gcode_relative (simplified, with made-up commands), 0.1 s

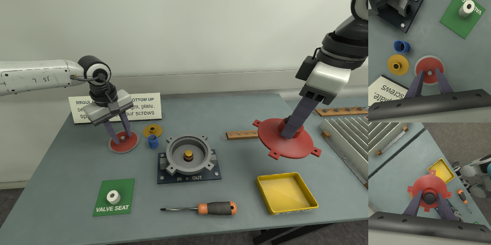R 421 -263 197, 0 0 -100, -76 65 0, 47. L 525 224 29, 0 0 -100, -70 71 0, 39. Base. Head 0 46. Camera 151 0 488, 70 0 -72, 0 -100 0

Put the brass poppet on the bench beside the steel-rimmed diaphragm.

T1 G91 G1 X0.0 Y0.0 Z0.0 A0.0 B0.0 C0.0 S37.0
T2 G91 G1 X-1.7 Y-4.7 Z17.3
